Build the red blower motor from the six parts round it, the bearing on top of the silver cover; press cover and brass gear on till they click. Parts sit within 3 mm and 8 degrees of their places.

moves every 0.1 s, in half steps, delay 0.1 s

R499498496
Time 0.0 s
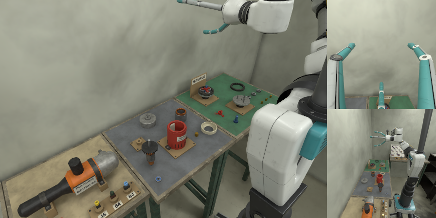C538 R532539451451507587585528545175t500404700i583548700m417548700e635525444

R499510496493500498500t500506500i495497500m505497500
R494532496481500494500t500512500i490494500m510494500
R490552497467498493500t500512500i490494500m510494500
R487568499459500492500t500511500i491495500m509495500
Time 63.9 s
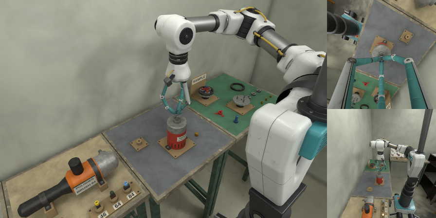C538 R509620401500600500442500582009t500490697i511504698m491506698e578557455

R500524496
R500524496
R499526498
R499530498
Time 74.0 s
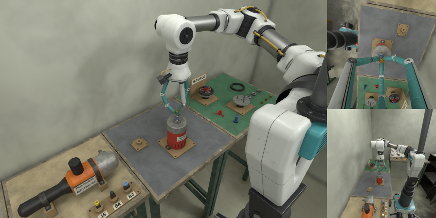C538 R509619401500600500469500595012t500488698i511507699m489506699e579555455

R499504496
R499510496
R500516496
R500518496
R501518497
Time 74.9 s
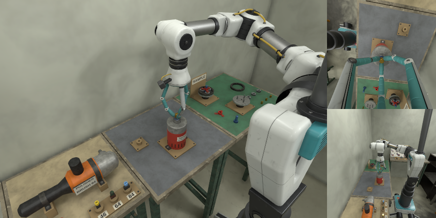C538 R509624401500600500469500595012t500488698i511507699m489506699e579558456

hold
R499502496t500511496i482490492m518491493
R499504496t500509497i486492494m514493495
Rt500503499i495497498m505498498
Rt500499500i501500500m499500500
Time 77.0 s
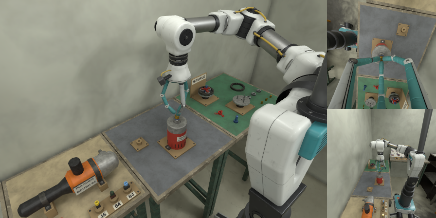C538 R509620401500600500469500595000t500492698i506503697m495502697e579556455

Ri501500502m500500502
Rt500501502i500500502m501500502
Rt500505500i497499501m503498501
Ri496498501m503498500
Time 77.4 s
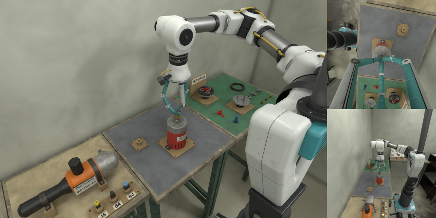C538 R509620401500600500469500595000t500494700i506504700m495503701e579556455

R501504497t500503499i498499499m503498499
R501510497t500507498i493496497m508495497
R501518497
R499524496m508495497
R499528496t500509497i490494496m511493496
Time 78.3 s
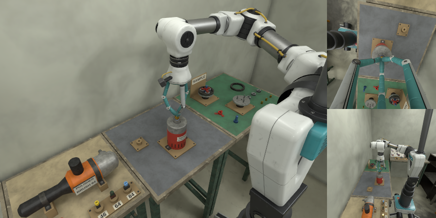C538 R509622401499600500469500595000t500496700i505504699m496504699e579557456

hold
hold
hold
R497534499
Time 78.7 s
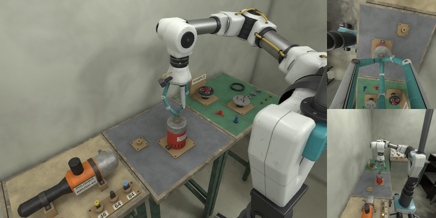C538 R509622401498600500469500595000t500496699i505504698m496504698e579558456

R497518499
R497506499t500502499i495496499m505495499
R499496498t500493500i504502500m495501500
R499494496t500486501i511506501m488506501
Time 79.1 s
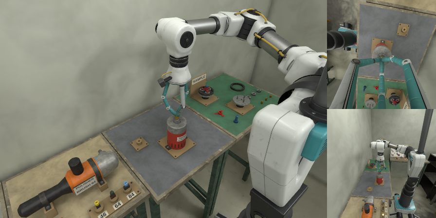C538 R509622401500600500469500595000t500494699i505503698m496503698e578558455

R500492496i512507501m487507501
Rt500493500m489507502
R503498497m497502500
R501508497
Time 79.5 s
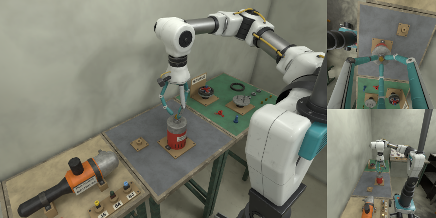C538 R509621401500600500469500595026t500481700i517510699m482510700e578557455

R501516497e505506502
R499520498e503506501
R499520496
R499514496
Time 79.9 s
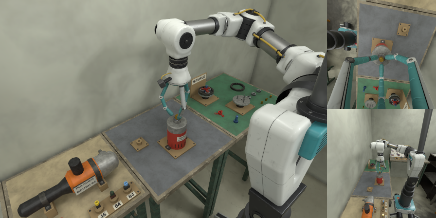C538 R509623401500600500469500595027t500481699i517510699m483510699e579558456

hold
hold
R501500497t500502500i498499500m502499500
Rt500504500i496498500m504498500
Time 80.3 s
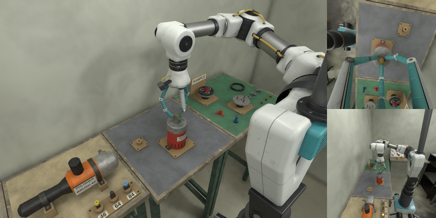C538 R509625401500600500469500595026t500481699i517510699m483510699e578558456

R499500498t500504500
Rt500504500i496498500m504498500
R499500496t500504500i496498500m504498500
Rt500501500i499499500m501499500
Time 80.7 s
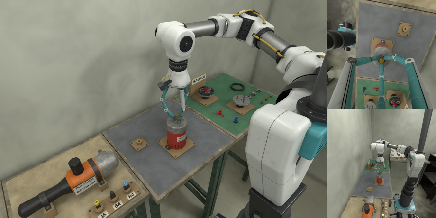C538 R509625401500600500469500595015t500487699i512507699m488507699e579559456

Rt500507497i491495496m509494496
Rt500514494i482490492m518489492
Rt500518493i477487490m523487490
Rm522487490
Rt500516494i478488490
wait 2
R499494498
R499488498
R499484498
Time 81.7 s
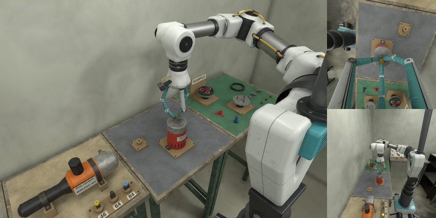C538 R509625401500600500468500595011t500489698i511506698m489506699e578559456

R501482497
R500484496
hold
hold
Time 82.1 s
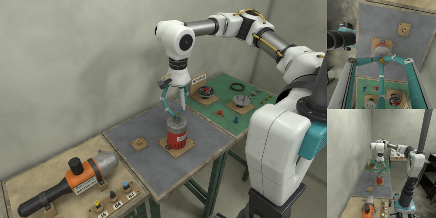C538 R509624401500600500469500595011t500489698i510506698m489506699e579558456

R500498496i478488490m523488490
R500506496t500512496i483491493m517491493
Rt500504499i494497498m506497498
R499504498t500499500i501500500m499500500
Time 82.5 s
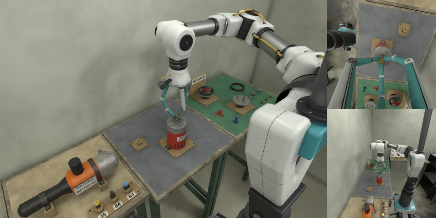C538 R509624401500600500469500595012t500489698i511506699m489506699e579558456

R499500498t500499500i501501500m499500500
Rt500498500i501501500m499501500
Rt500498500i502501500m498501500
Rt500497500i503501500m497502500
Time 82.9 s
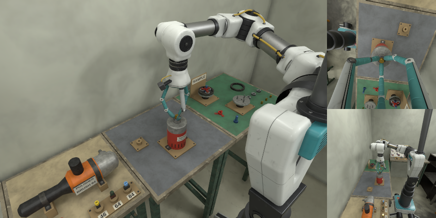C538 R509625401500600500469500595017t500486698i513508699m486508699e578558456

Rt500497500i503502500
Rt500496500i503502500m498501500
Rt500497501m498501500
R499496498t500496501i503501500m497502500
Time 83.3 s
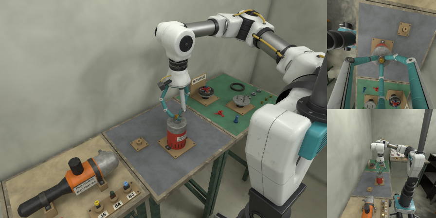C538 R509625401500600500469500595025t500481699i517510699m483509699e579559456

R501476497501500502500t500491500i507504500m493504500
R501456497502500506500t500487500i511506500m489507500
R504442494506500517500t500487500i512507500m488507500
R506442493511500530500
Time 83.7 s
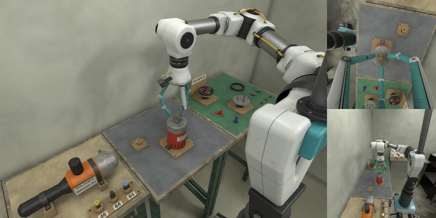C538 R509620401497600501469498595052t500467699i528516699m472516699e580556456

R508442493515500539500t500496500
R511446494516500543500
R509446495517500545500
R509448495517500545500
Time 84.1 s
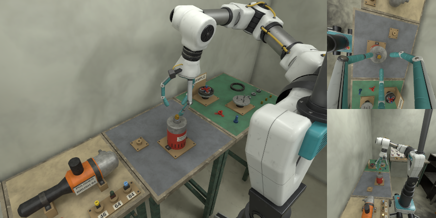C538 R509612401476597509471484594060t500464699i531518699m469518699e589551457

R508448493517500545500e568472504
R508448493517500545500
R508450493517500545500
R508450493514500544500
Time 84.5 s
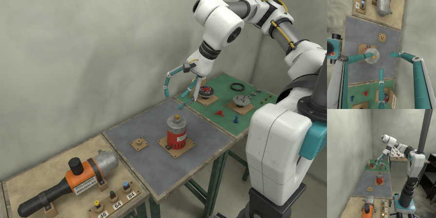C538 R509603401453587517476469592060t500464699i531518699m469518699e598547457

R506454493514500544500
R506456493515500541500
R504468494511500530500
hold
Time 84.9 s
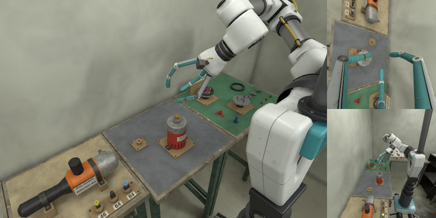C538 R509596401435573523484458589060t500464699i531518699m469518699e605545457

hold
hold
hold
hold
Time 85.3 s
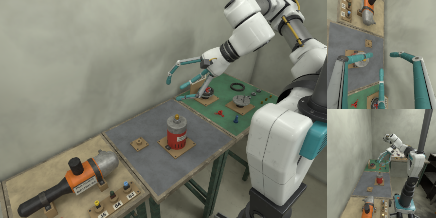C538 R509595401433571524486457589060t500464699i531518699m469518699e605544457

hold
hold
hold
hold
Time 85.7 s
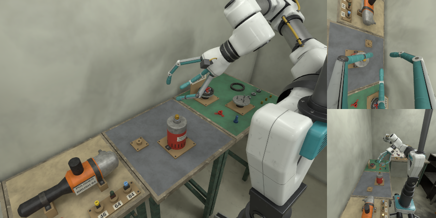C538 R509595401433571524486457589060t500464699i531518699m469518699e605544457

hold
hold
hold
hold
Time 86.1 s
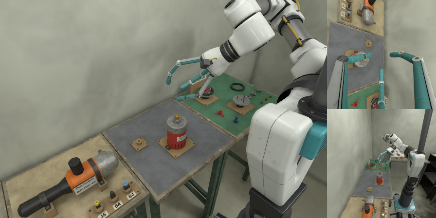C538 R509595401433571524486457589060t500464699i531518699m469518699e605544457

done
